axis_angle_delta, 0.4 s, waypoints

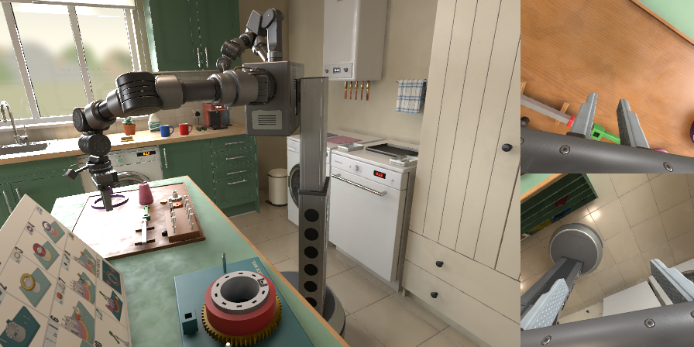R 372 -229 346, 0 0 -100, 50 -87 0, 110. L 506 538 97, 0 0 -100, 80 -60 0, 28. Base. Camera -254 1264 482, 28 -91 -31, -96 -28 -4

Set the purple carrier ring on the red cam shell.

right position: 0.0 0.1 0.0; rotation: 0.10 0.28 -0.95 0.7
left position: 0.0 0.0 0.0; rotation: 0.29 -0.95 -0.11 0.1
base: 0.0 0.0 -12.4
